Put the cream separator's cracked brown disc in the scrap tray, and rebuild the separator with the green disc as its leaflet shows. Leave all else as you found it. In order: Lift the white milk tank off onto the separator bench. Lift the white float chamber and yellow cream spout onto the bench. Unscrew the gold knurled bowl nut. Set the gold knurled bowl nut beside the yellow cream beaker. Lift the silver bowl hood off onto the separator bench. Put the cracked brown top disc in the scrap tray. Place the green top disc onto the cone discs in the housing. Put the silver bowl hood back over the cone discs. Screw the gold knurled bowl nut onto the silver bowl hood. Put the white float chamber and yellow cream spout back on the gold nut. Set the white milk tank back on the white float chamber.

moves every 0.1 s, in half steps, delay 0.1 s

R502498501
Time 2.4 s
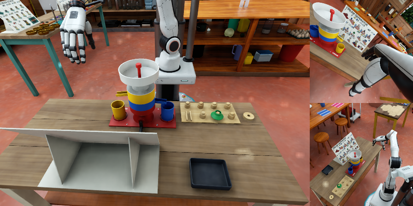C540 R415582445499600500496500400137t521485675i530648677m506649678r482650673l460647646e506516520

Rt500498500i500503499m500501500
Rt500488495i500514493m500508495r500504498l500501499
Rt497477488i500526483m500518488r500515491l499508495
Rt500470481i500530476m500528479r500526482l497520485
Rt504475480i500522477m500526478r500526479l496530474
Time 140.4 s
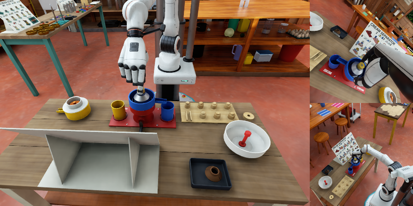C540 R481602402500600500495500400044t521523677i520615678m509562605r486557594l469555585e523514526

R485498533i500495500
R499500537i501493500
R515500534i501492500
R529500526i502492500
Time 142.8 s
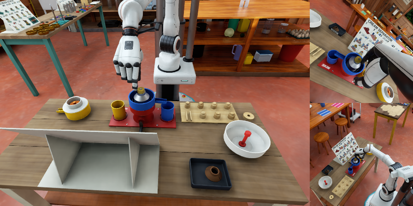C540 R478602407500600500494500400040t521523677i521607677m509562605r486557594l469555585e525514529

R528500524i501499500
R537500515i501500501
R541500501i502502501
R538500487i501505501
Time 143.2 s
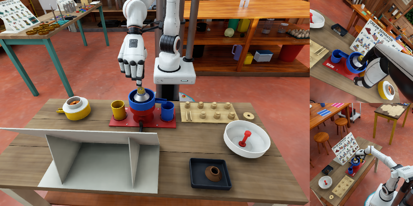C540 R484602411500600499494499400038t521523677i521604678m509561605r486557594l469555585e527515535

R529502475i501506501
R517502471i500507501
R507498481i499507500
R500498493
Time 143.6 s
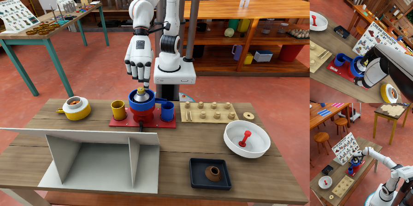C540 R490602406500600500495500400041t521523677i523609679m509562605r486557594l469555585e526514532

hold
Ri498501500
R500498500500498500500t500505500i498499500
R503498495500486500500t500507500i499496500
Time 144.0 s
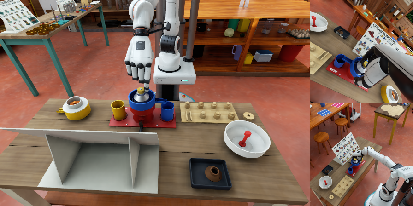C540 R490602406500600500495500400042t521523677i522611678m509562605r486557594l469555585e526514532

R505498487500474500500i499495500
R501500487500468500500t500504500i500495500
R495500485498466499500i500495500
R490498485499466497500t500502500i500498500
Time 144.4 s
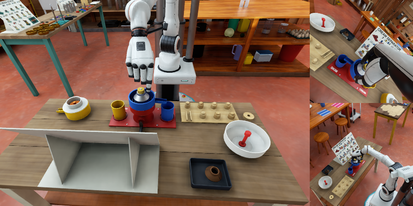C540 R490602403499600500515500401032t521530677i521606678m509562605r486557594l469555585e523514526

R488498486499466497500t501506499i501494499m500500498r500501498l501501498
R488500486498466499500t500501500i500499500m500500501r499500500l501500500
R488500488500466500500t500499500i500498500
R488498488501466498500r500500501
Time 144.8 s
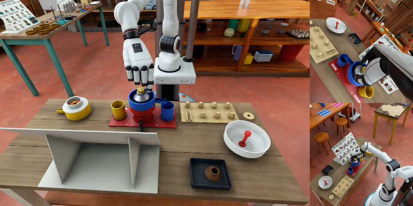C540 R487602400499600499541500409027t521534677i522603678m509561605r486557593l470555584e517515516

R487498490501468498500
R487500490501468498500
R488500488501468498500
R488498486501466498500
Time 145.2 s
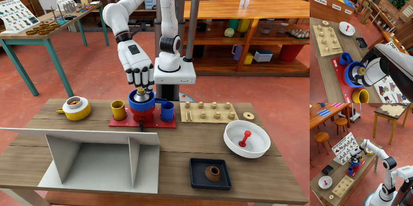C540 R485602397500600500563500422029t521532677i522603678m509561606r486557594l470555585e511518506

R489498487500470500500
R495500492500482500500
hold
hold
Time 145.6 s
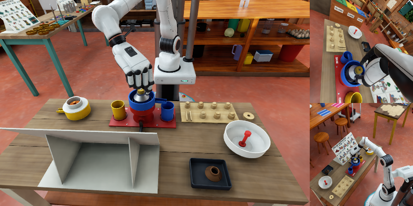C540 R483602395500600500575500434029t521532677i522603678m509561606r486557594l470555585e508520501

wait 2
Rt500504500i499498500
Rt500509500i499492500
Rt500513500i500488500
Rt500512500i501487500
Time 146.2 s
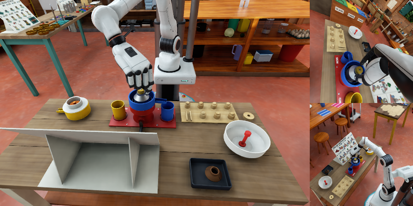C540 R483602395500600500575500434018t521539677i521596678m509561606r486557594l470555585e507520500

Rt500504500i501487500
Rt500502499i500498499m500501500
Rt501510497i501492497m500500497r500500497l500501498
Rt502520494i502485494m500499495r500500496l501500496
